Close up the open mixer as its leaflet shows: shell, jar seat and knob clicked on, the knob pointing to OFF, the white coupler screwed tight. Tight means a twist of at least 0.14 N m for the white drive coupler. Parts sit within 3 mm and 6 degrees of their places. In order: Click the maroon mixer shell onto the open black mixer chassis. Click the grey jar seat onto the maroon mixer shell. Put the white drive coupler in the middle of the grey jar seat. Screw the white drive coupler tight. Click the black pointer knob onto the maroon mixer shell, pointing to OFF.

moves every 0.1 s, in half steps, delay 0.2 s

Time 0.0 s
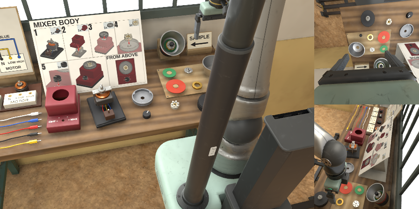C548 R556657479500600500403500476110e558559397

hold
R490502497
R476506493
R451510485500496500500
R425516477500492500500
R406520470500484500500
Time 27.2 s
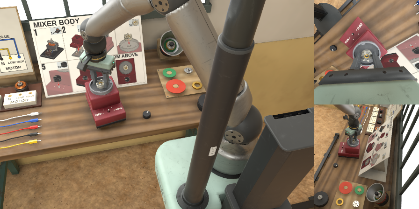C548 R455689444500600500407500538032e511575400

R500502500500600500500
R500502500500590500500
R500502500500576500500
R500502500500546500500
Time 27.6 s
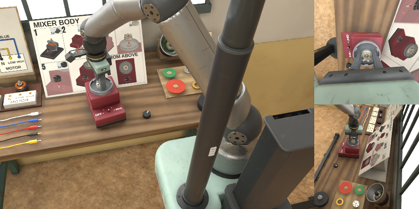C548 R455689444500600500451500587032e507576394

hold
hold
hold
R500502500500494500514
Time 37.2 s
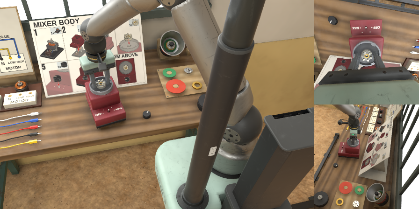C548 R455689444500600500416500446040e515575405

R500500500500394500500
R500500500500394500500
R500500500500394500500
R500500500500394500500
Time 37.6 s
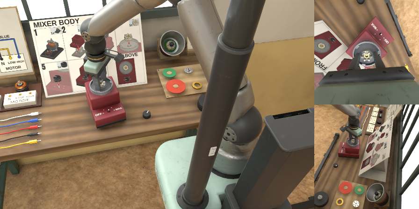C548 R455689444500600500481500402040e518575411

R500500500500394500500
R500500500500394500500
R500500500500392500500e513506522
R500502500500394500500
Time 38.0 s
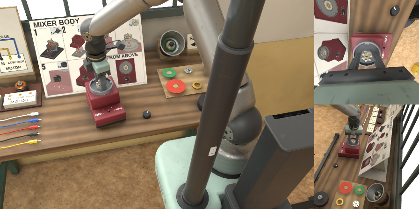C548 R455689444500600500558500418040e522576417

R501500498500394500500
R502500501500394500500
R500500500500394500500
R498500499500394500500
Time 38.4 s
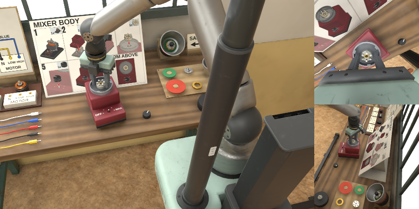C548 R455689444500600500599500486040e525578422

R500500500500396500500
R500500500500406500500
R500500500500422500500
R500500500499454502500
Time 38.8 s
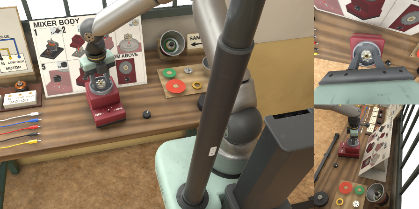C548 R455689444500600500580500561040e529581429

hold
R500502500500498500500
hold
R500500500500502500489
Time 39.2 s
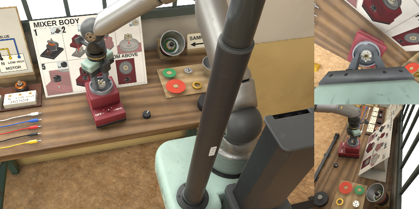C548 R455689444500600500559500581040e531583432

R500500500500506500500
R500500500500514500500
R500500500500536500500
R500500500500560500500
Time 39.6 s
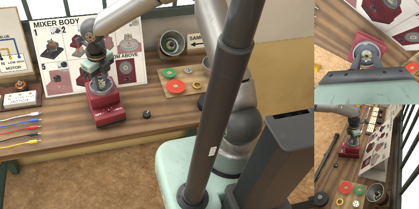C548 R455689444500600500561500579032e531583432

R500500500500582500496
R500500500500598500500
R500500500500606500500
R500500500500608500500
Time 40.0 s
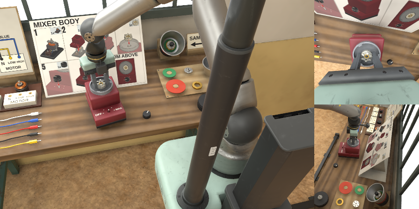C548 R455689444500600500588500548032e529581428

R500500500500606500500
R500500500500606500500
R500500500500606500500
R498500499500608500500
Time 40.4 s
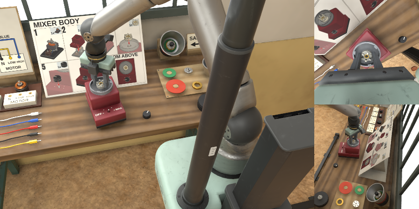C548 R455689444500600500595500469032e525578422

R498500499500606500500
R498500499500606500500
R498500499500608500500
R498500499500608500500
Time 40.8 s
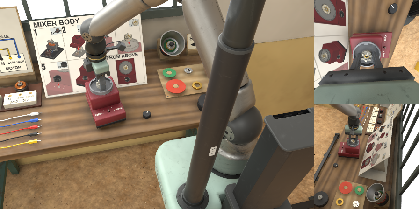C548 R455689444500600500534500406032e521576415

R497500501500606500500
R499500502500606500500
R499500502500606500500
R499500502500606500500
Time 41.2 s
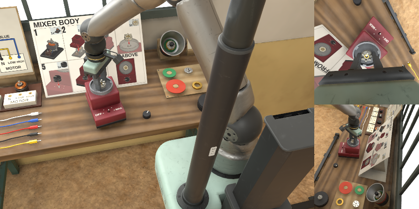C548 R455689444500600500455500411032e517575410

R499500502500608500500
R499500502500606500500
R499500502500606500500
R499500502502608501500
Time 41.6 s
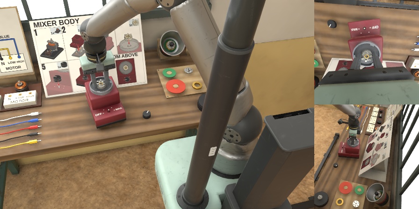C548 R455689444500600500404500472032e514575404

R499500502502606501500
R501500503500606500500
R501500503500608500500
R501500503500608500500
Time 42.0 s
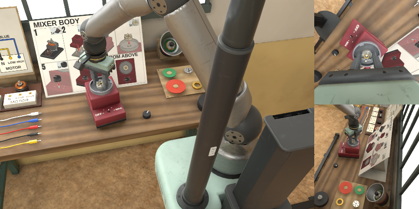C548 R455689444500600500409500541032e510575399

R502502501500606500500
R502502501501606498500e475508467
R502502501501606498500
R502502501500604500500
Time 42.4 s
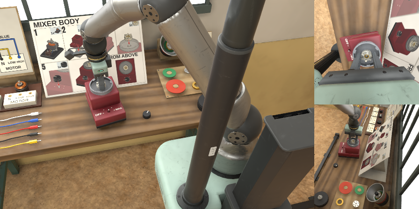C548 R455689444500600500477500597032e506576393

R502502501500594500500
R502500501501578498500
R500500500500546500500
R500500500500516500500
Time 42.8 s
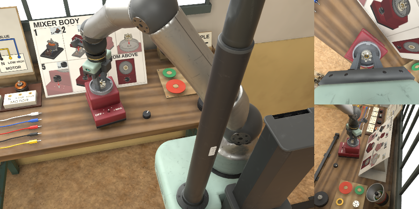C548 R455689444500600500549500587032e502578387

hold
hold
R500500500500494500514
R500500500500486500508
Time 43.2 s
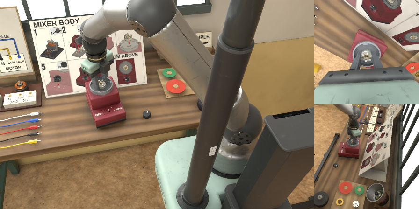C548 R455689444500600500560500580032e500579386

R500500500500464500500
R500500500500440500500
R502500501500418500500
R500500500500402500500
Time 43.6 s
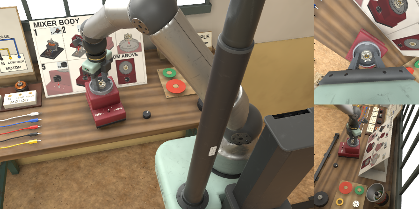C548 R455689444500600500543500590040e501578387

R500500500500394500500
R500500500500392500500
R500500500500394500500
R500500500500394500500
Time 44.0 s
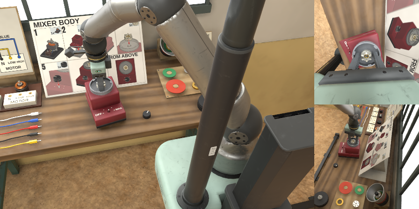C548 R455689444500600500471500596040e505576392

R500500500500394500500
R500500500500392500500
R500500500500392500500
R500500500500394500500
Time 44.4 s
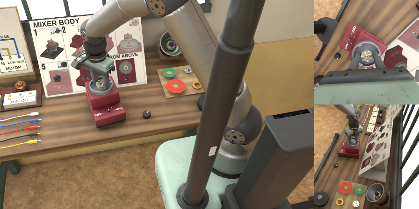C548 R455689444500600500415500553040e509575398

R500500500500394500500
R500500500500394500500
R500500500500394500500
R500500500500394500500
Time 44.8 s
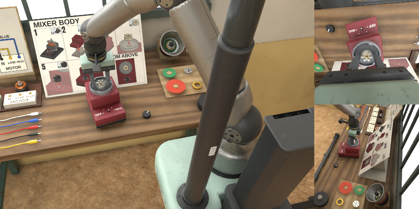C548 R455689444500600500406500465040e513575404

R500500500500394500500
R500500500500392500500
R500500500500394500500
R500500500500394500500
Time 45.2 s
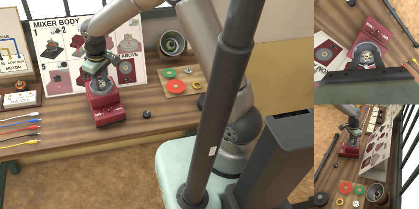C548 R455689444500600500461500408040e517575409

R500500500501394498500
R500500500500392500500
R500500500500394500500e515506523
R502500501500394500500
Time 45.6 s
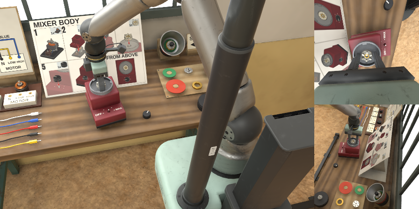C548 R455689444500600500540500408040e521576415

R501502498500392500500
R500502500500394500500
R500500500500394500500
R500498500500394500500
